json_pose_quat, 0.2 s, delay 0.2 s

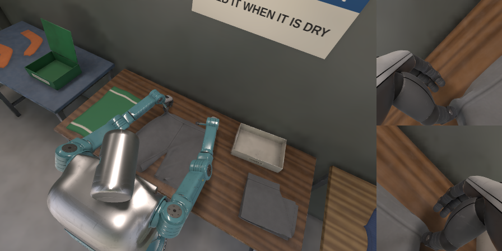R 727 -162 64, 0 0 -100, 100 6 0, 40, tips 15 19 124, 21 74 125, 4 74 125. L 726 167 64, 0 0 -100, -100 7 0, 39, tips 15 -20 124, 21 -74 125, 4 -74 125. Base. Camera -64 -297 1166, 54 20 -81, 47 -88 10
{"right": {"position": [0.727, -0.162, 0.064], "rotation": [0.000, 0.687, 0.727, -0.001], "gripper": 0.040, "thumb": [0.015, 0.019, 0.124], "index": [0.021, 0.074, 0.125], "middle": [0.004, 0.074, 0.125]}, "left": {"position": [0.726, 0.167, 0.064], "rotation": [0.002, -0.683, 0.730, 0.001], "gripper": 0.039, "thumb": [0.015, -0.020, 0.124], "index": [0.021, -0.074, 0.125], "middle": [0.004, -0.074, 0.125]}, "base": [0.000, 0.000, 0.000]}

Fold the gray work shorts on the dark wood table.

{"right": {"position": [0.710, -0.162, 0.077], "rotation": [0.000, 0.676, 0.737, -0.001], "gripper": 0.049, "thumb": [0.015, 0.014, 0.125], "index": [0.021, 0.079, 0.125], "middle": [0.004, 0.080, 0.125]}, "left": {"position": [0.717, 0.172, 0.072], "rotation": [0.002, -0.659, 0.753, 0.001], "gripper": 0.049, "thumb": [0.015, -0.015, 0.124], "index": [0.021, -0.079, 0.125], "middle": [0.004, -0.080, 0.125]}}
